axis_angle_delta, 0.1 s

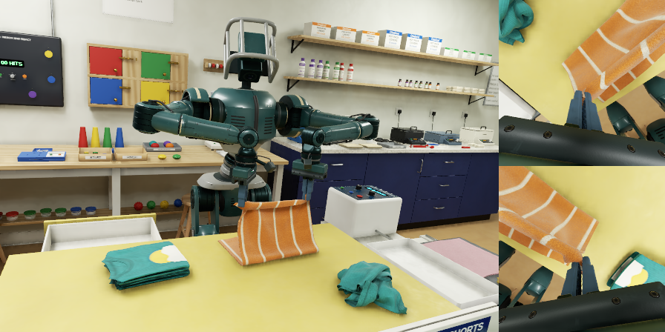R 410 -139 989, -1 0 -100, 78 -62 0, 4. L 399 105 993, 1 1 -100, -79 -62 -2, 3. Base. Camera 1398 -563 1368, -89 39 -23, 39 92 8

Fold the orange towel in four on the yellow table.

right position: -2.6 -0.5 -1.5; rotation: -0.42 0.02 0.91 2.8; gripper: 0.1
left position: -2.6 0.3 -1.5; rotation: 0.33 0.14 -0.93 2.7; gripper: 0.0
